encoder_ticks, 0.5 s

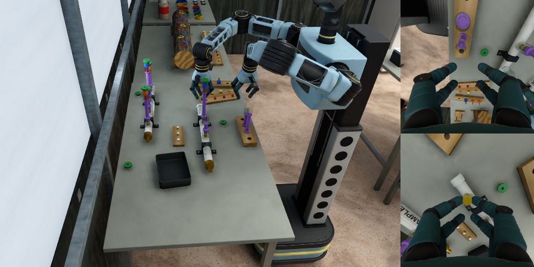R joints 96 39 -104 92 -85 80 87, 505 -163 127, -1 0 -100, -83 56 1, 13, tips 19 -15 131, 19 15 131, -19 14 130, -19 -12 130. L joints 118 8 -108 112 -72 57 105, 327 -85 181, 4 -20 -98, 99 14 1, 36, tips 18 26 131, 19 -26 131, -19 -26 131, -19 26 131. Torso joints 691. Base. Camera 637 1142 904, -8 -79 -61, -100 8 2
3144,2486,869,3100,1081,2962,3039,13,19,-15,131,19,15,131,-19,14,130,-19,-12,130,3390,2140,820,3327,1229,2696,3247,36,18,26,131,19,-26,131,-19,-26,131,-19,26,131,691,0,0,2048

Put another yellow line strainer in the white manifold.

3126,2420,875,3049,1078,2957,3009,0,19,-7,128,19,1,126,-19,3,127,-19,-2,126,3396,2148,758,3411,1134,2606,3412,36,18,26,131,19,-26,131,-19,-27,131,-19,26,131,691,0,0,2048
